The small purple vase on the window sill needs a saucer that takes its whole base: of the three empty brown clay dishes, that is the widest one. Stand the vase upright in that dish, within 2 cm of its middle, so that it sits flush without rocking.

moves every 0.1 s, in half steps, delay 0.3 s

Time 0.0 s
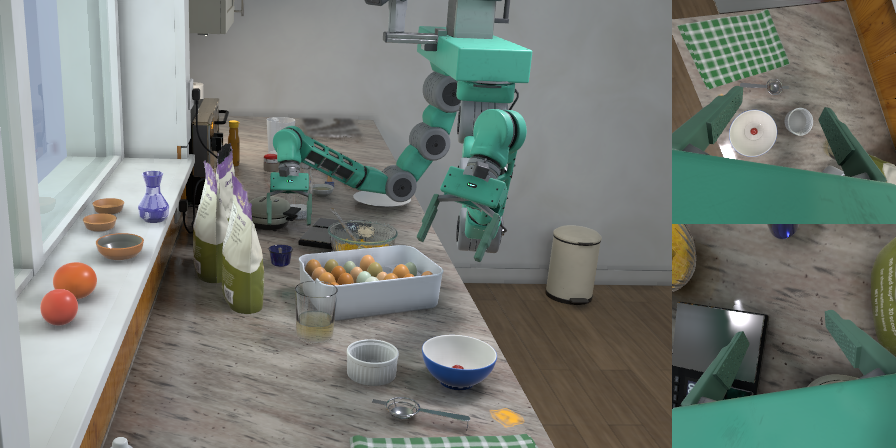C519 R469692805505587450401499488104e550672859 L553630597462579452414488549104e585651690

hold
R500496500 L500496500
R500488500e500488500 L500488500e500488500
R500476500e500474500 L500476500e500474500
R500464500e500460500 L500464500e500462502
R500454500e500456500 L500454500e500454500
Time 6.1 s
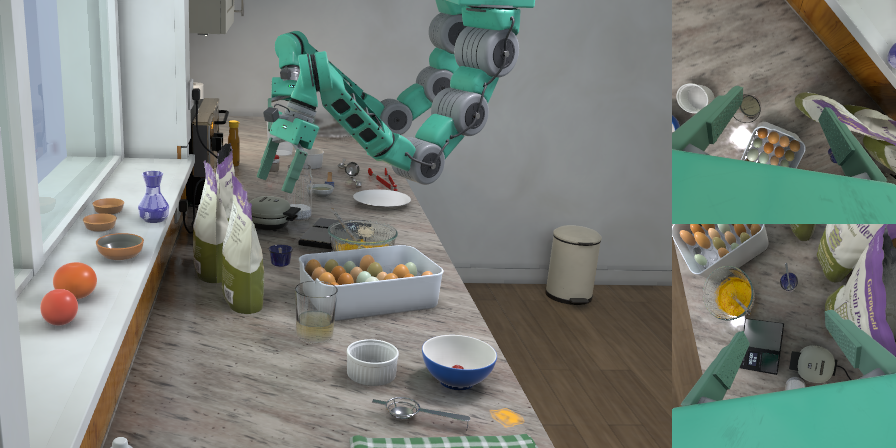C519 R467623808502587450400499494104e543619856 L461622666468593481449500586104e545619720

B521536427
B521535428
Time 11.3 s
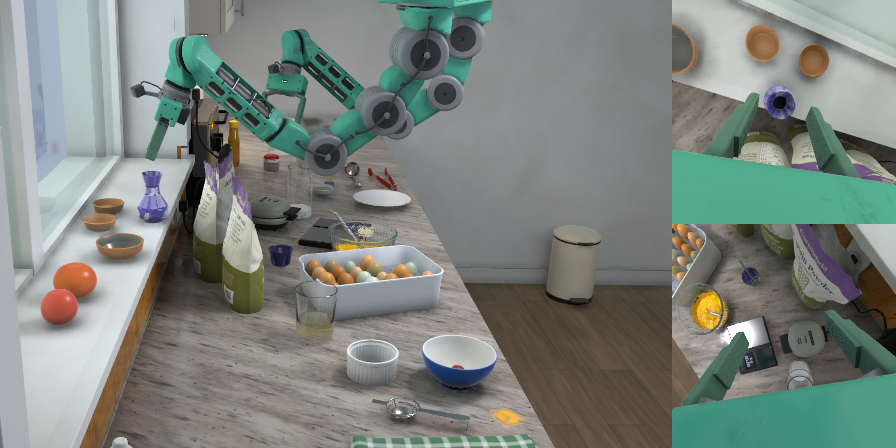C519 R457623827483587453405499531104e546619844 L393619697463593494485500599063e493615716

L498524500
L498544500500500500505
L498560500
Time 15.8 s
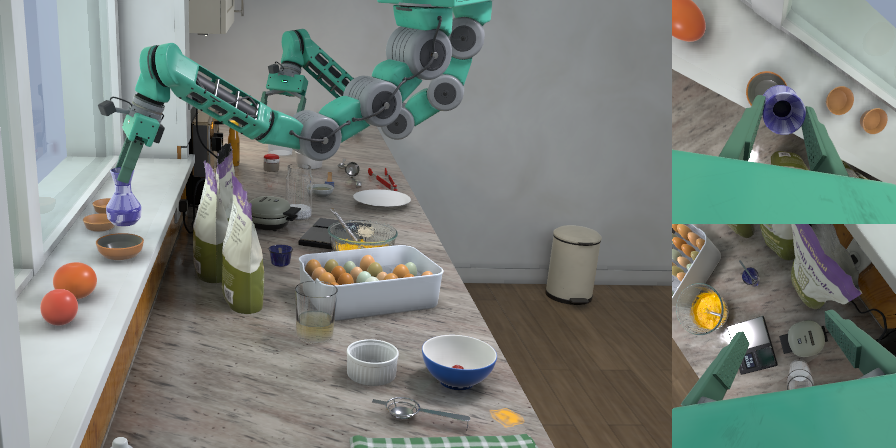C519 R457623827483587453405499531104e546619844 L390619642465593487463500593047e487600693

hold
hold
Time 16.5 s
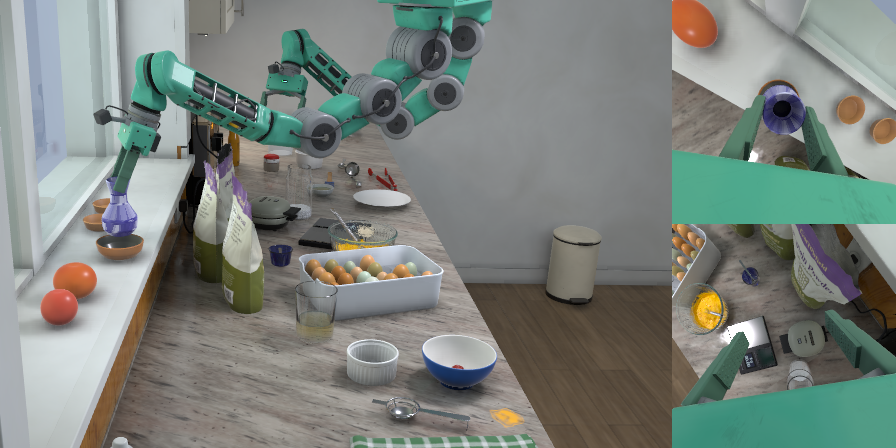C519 R457623827483587453405499531104e546619844 L389621637465593486462500593047e487598691

L500536500
L500524500
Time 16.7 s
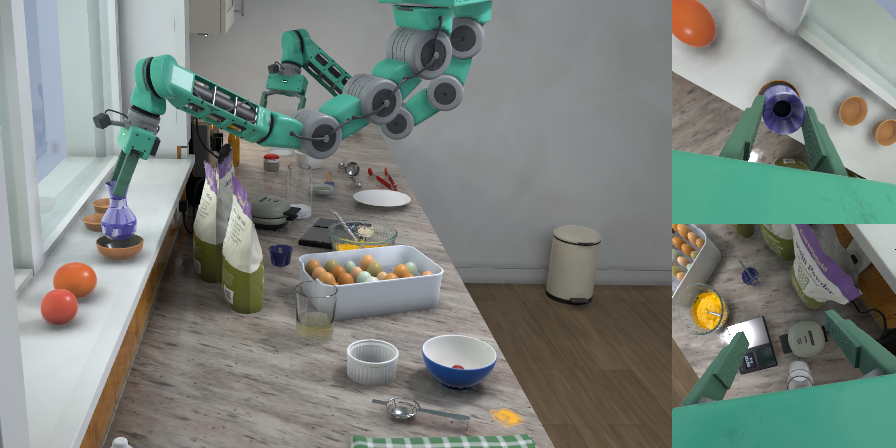C519 R457623827483587453405499531104e546619844 L389626637465593486462500593047e488600691

L500510500
hold
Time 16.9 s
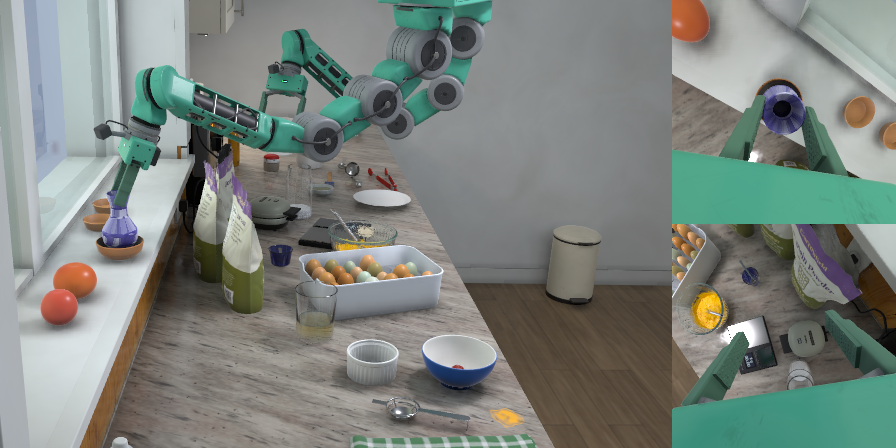C519 R457623827483587453405499531104e546619844 L389630637465593486462500593047e488602692

hold
L500502500500500500516
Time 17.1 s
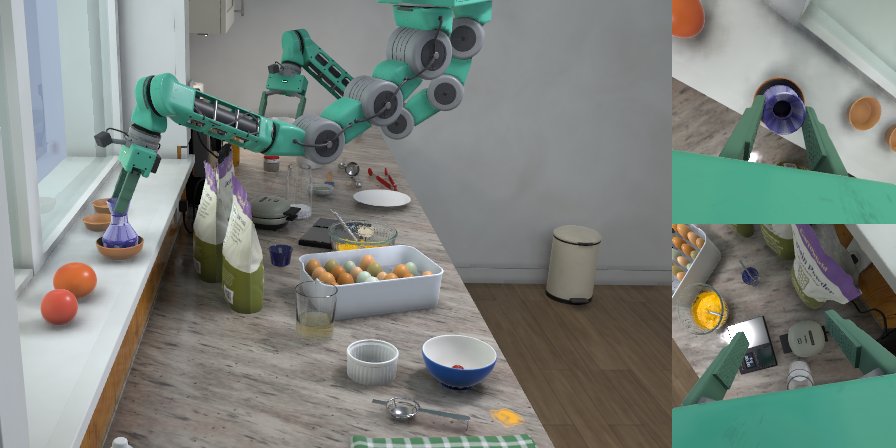C519 R457623827483587453405499531104e546619844 L389633637465593486462500593047e489602692

hold
hold
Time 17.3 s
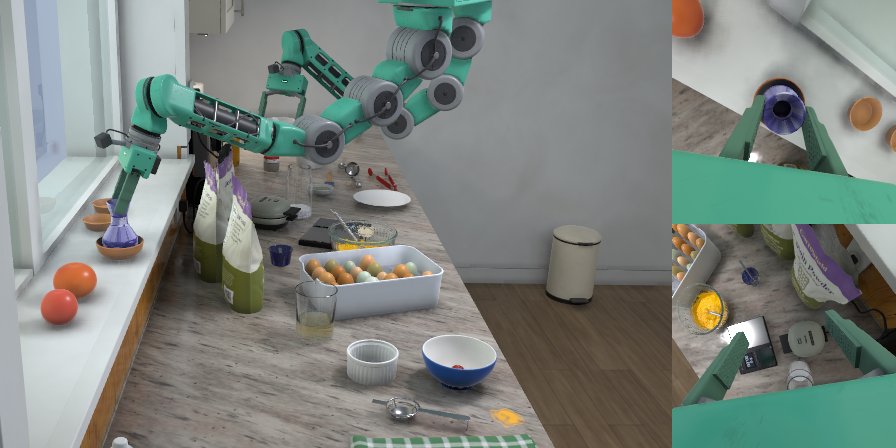C519 R457623827483587453405499531104e546619844 L389633637465593486462500593047e489602692

hold
hold
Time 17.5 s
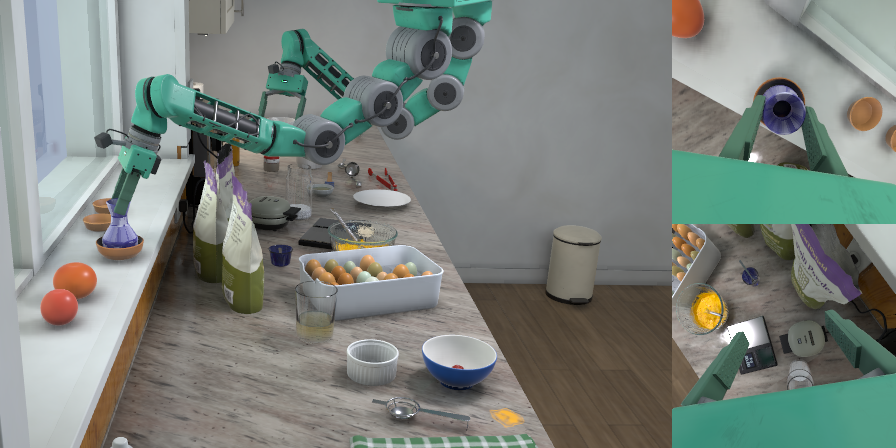C519 R457623827483587453405499531104e546619844 L389633637465593486462500593047e489602692

hold
L500496500500500500517
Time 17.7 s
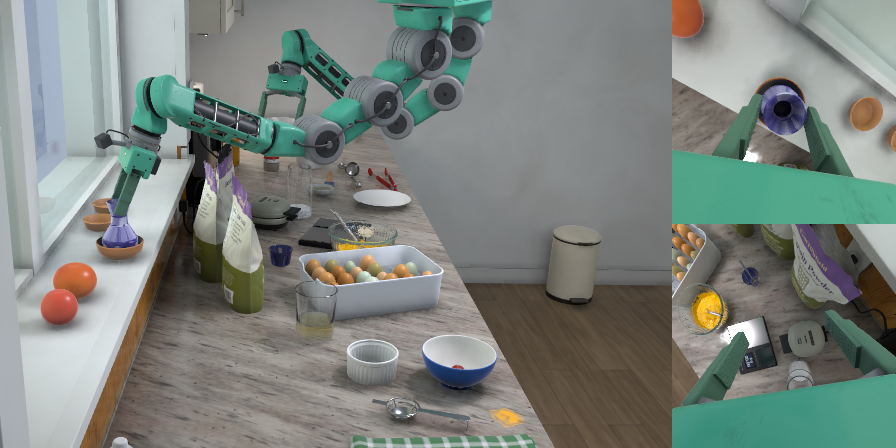C519 R457623827483587453405499531104e546619844 L389633637465593486462500593062e489602692

L507480504
L517460508500500500526
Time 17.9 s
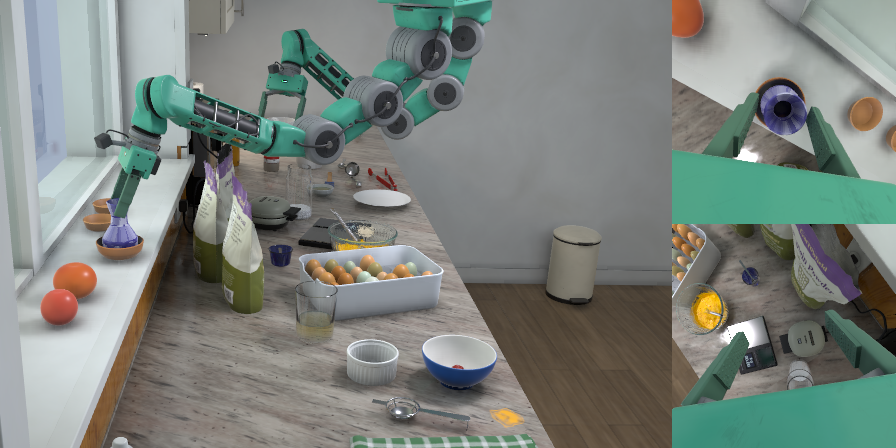C519 R457623827483587453405499531104e546619844 L389633637465593486462500593063e489602692

L534438513
L551430519500500500517
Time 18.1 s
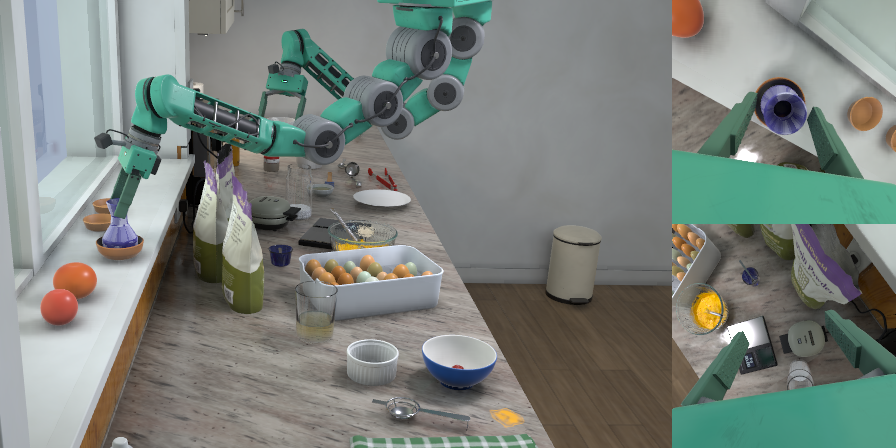C519 R457623827483587453405499531104e546619844 L389632637465593486462500593071e489602692

L570436527
L579458531500500498504
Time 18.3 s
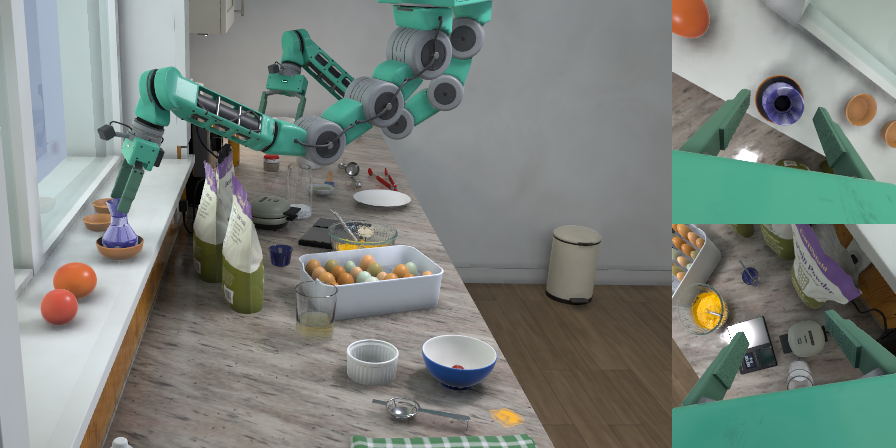C519 R457623827483587453405499531104e546619844 L393626638465593486462500593093e490603692

L570478529
L549488520
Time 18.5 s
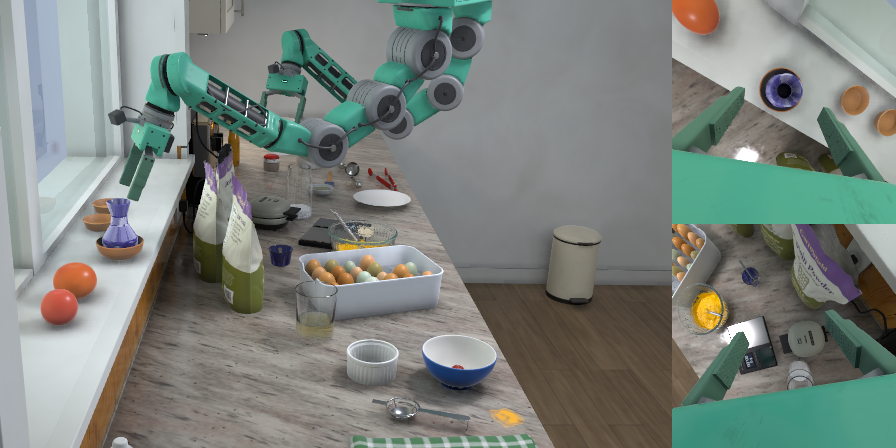C519 R457623827483587453405499531104e546619844 L399618640464592485462500593101e492606693

L525494509
hold
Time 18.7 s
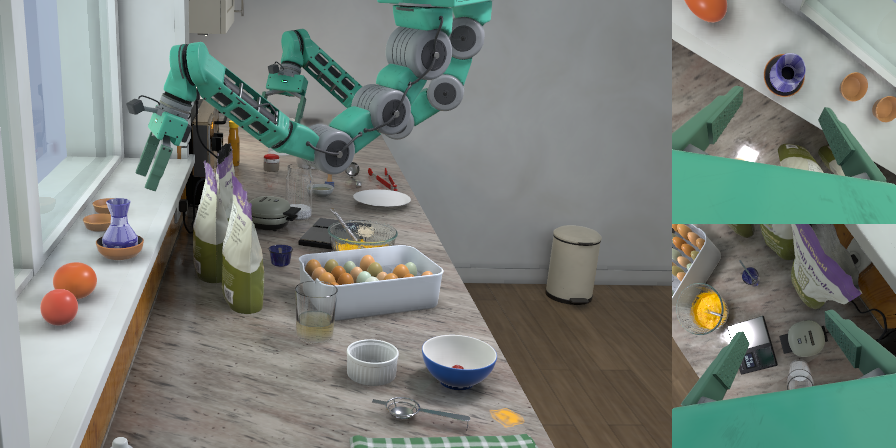C519 R457623827483587453405499531104e546619844 L407616644465592485462500592103e496610695

hold
L500500500
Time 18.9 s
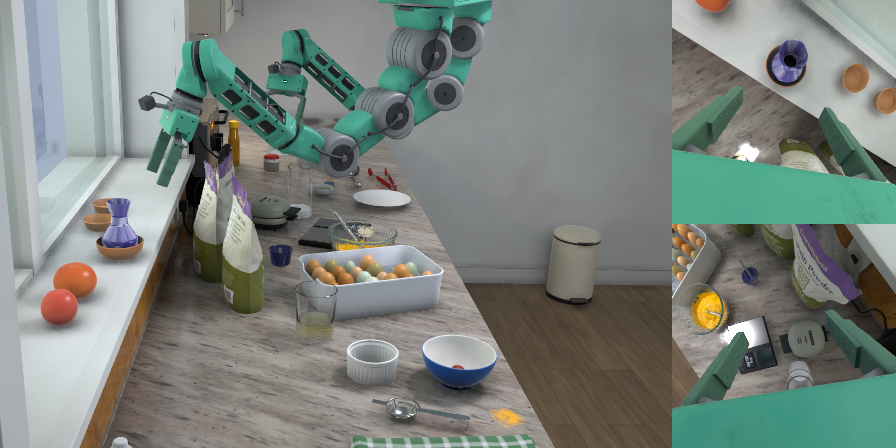C519 R457623827483587453405499531104e546619844 L410615645465592485462500593103e497611696

hold
hold
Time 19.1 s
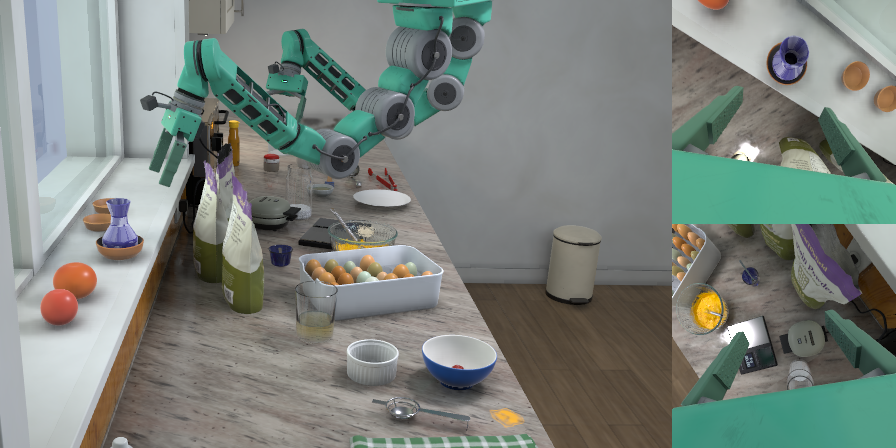C519 R457623827483587453405499531104e546619844 L410615645465593486462500593103e497611696

hold
hold
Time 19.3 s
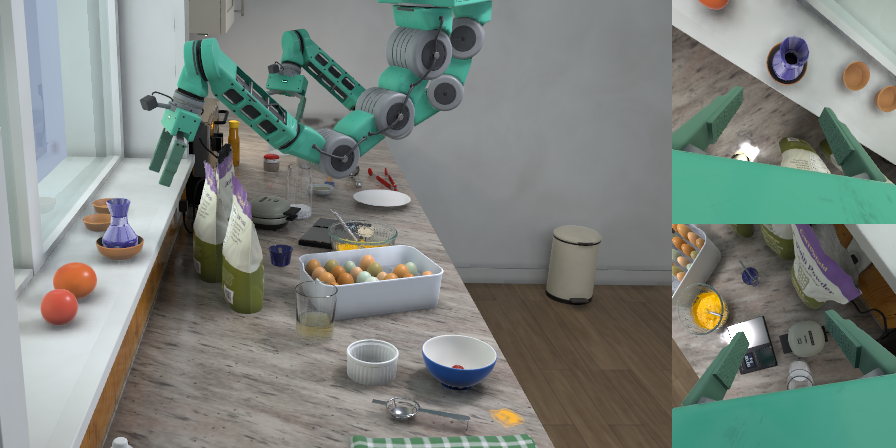C519 R457623827483587453405499531104e546619844 L410615645465593486462500592103e497611695

hold
hold
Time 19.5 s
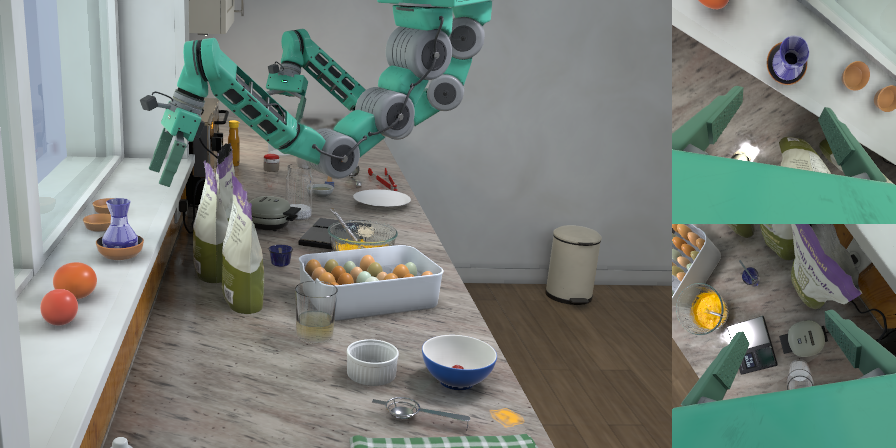C519 R457623827483587453405499531104e546619844 L410615645465593486462500592103e497611695

hold
hold
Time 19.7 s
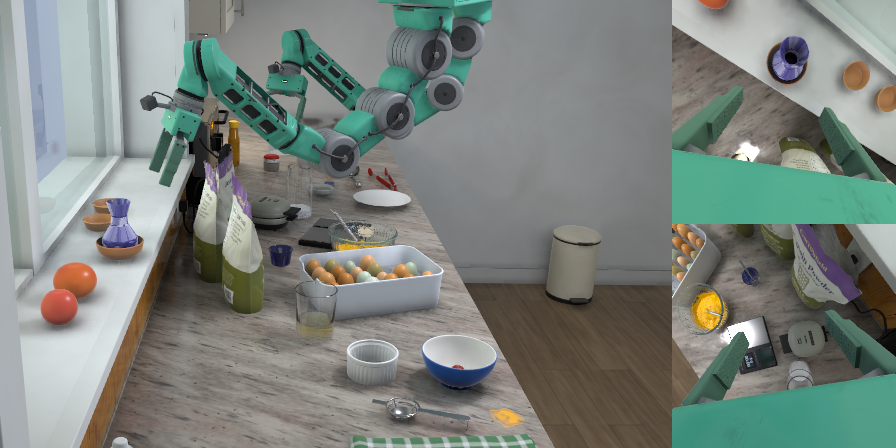C519 R457623827483587453405499531104e546619844 L410615645465593486462500593103e497611695

hold
hold
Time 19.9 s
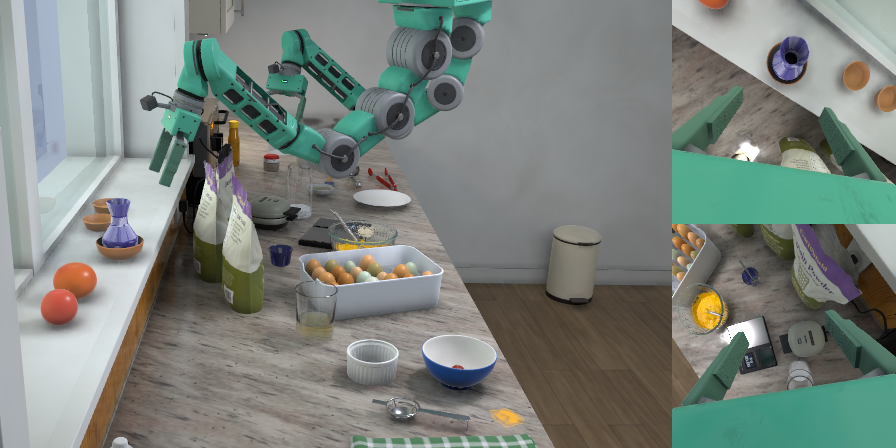C519 R457623827483587453405499531104e546619844 L410615645465593486462500593103e497611695

done
